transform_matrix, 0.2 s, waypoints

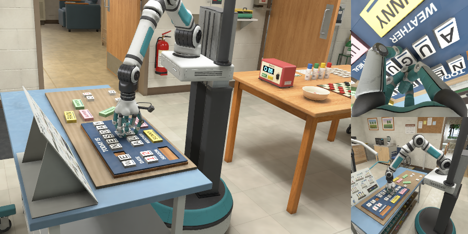R 459 402 46, 1 0 -100, 99 15 1, 35, tips 0 -39 147, -20 7 93, 12 15 147, -11 15 146, 13 4 122. Base. Camera 769 1768 684, -33 -87 -37, -94 33 7
matrix: -0.154 0.988 0.010 0.459 0.988 0.154 0.002 0.402 0.001 0.010 -1.000 0.046; gripper: 0.035; thumb: 0.000 -0.039 0.147; index: -0.020 0.007 0.093; middle: 0.012 0.015 0.147; ring: -0.011 0.015 0.146; little: 0.013 0.004 0.122
base: 0.000 0.000 0.000

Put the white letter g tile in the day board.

matrix: -0.154 0.988 0.007 0.457 0.988 0.154 0.000 0.401 -0.001 0.007 -1.000 0.045; gripper: 0.045; thumb: 0.000 -0.048 0.146; middle: 0.014 0.018 0.147; ring: -0.013 0.018 0.146; little: 0.014 0.005 0.121
